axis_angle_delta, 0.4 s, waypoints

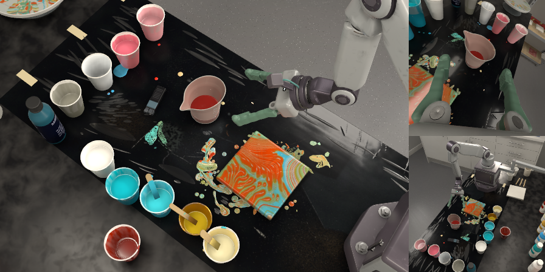R 448 -61 125, 79 28 -55, 36 -93 5, 100. Camera 219 381 954, 26 -34 -90, -80 -61 0

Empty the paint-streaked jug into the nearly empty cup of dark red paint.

position: 0.4 0.1 -0.8; rotation: 0.47 0.06 -0.88 7.2
